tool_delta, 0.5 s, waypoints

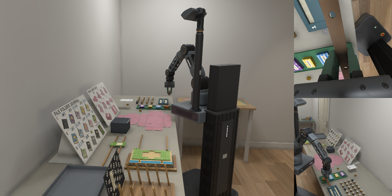R 222 443 2194, 0 100 0, 99 0 -12, 21. Base. Camera 581, 0 22 97, 100 -1 0

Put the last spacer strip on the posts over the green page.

R500500500500500500490 B366518344
